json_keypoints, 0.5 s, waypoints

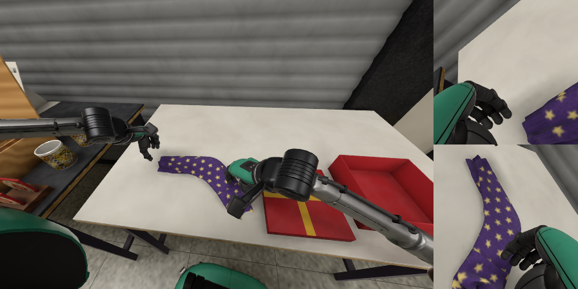R 358 29 890, 0 0 -100, 68 73 0, 54, tips 15 12 125, 21 82 126, 4 82 125, -12 82 121, -28 84 109. L 425 352 902, -1 0 -100, -97 -22 1, 44, tips 15 -17 124, 21 -76 125, 4 -76 125, -13 -77 122, -28 -78 110. Base. Head 15 37. Camera 145 23 1282, 68 21 -71, 26 -97 -4
{"right": {"points": [358.1, 29.1, 1010.0, 332.7, 1.5, 890.1, 383.4, 56.0, 889.9], "thumb": [15.1, 12.2, 124.6], "index": [21.1, 81.8, 125.6], "middle": [3.7, 81.5, 125.0], "ring": [-12.1, 81.9, 121.2], "little": [-28.0, 84.3, 108.8]}, "left": {"points": [426.3, 351.6, 1021.8, 393.7, 344.5, 902.2, 455.8, 358.7, 901.4], "thumb": [15.1, -17.5, 124.3], "index": [21.1, -76.0, 125.3], "middle": [4.0, -76.3, 125.2], "ring": [-12.6, -76.7, 121.6], "little": [-27.9, -78.2, 109.5]}, "base": [0.0, 0.0, 0.000], "head": [0.261, 0.647]}

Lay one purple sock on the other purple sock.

{"right": {"points": [351.0, 29.8, 958.6, 325.4, 1.5, 838.7, 376.4, 57.3, 838.5], "thumb": [15.0, 12.4, 124.6], "index": [21.0, 81.8, 125.6], "middle": [3.7, 81.4, 124.7], "ring": [-12.3, 81.3, 121.2], "little": [-27.9, 84.4, 108.8]}, "left": {"points": [426.4, 351.6, 1021.6, 393.7, 344.5, 902.0, 456.0, 358.7, 901.2], "thumb": [15.0, -17.6, 124.3], "index": [21.1, -75.9, 125.3], "middle": [4.1, -76.4, 125.2], "ring": [-12.5, -76.2, 121.6], "little": [-27.8, -78.3, 109.5]}}
